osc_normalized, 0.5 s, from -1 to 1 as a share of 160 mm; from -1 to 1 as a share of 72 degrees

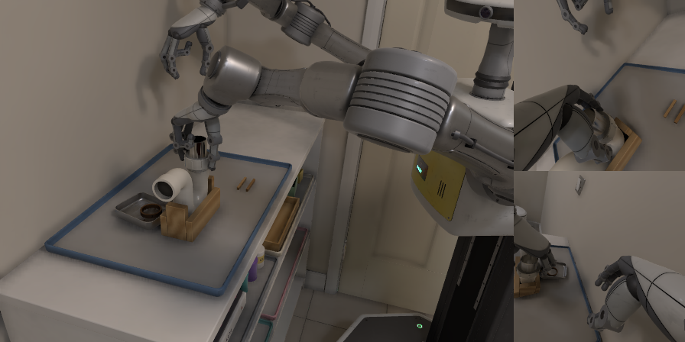R 688 -186 282, 0 1 -100, 94 35 0, 53, tips 13 16 134, 26 86 136, 6 86 136, -11 43 72. L 658 6 145, -1 0 -100, -75 66 1, 64, tips 12 -11 134, 26 -91 136, 7 -91 135, -11 -44 71. Camera 604 825 539, -8 -88 -46, -100 7 4

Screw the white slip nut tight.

[0.001, 0.001, 0.000, 0.000, 0.000, 0.000, -0.03, 0.000, 0.000, 0.000, 0.000, 0.000, 0.000, 0.000, 0.000, 0.000, 0.000, 0.000, 0.000, -0.008, -0.004, 0.003, -0.002, -0.003, 0.811, -0.23, 0.000, 0.000, 0.000, -0.006, 0.004, 0.000, 0.000, 0.000, 0.000, 0.000, 0.000, 0.006]
